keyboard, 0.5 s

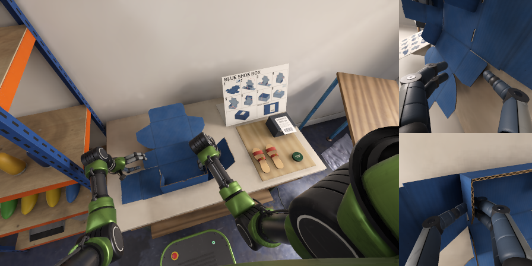R 33 871 381, -18 98 -6, -95 -19 -24, 0, tips 0 -3 141, 12 10 146, -12 10 146. L -298 859 398, 70 59 39, -51 81 -30, 65, tips 0 42 146, 12 -41 147, -12 -39 147. Base. Head -16 56. Camera 927, 0 83 56, 100 0 0

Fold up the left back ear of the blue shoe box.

L> d26 f11 w49 q1 x4 thumb 0 -1 -1 index 0 1 -1 middle 0 1 -1
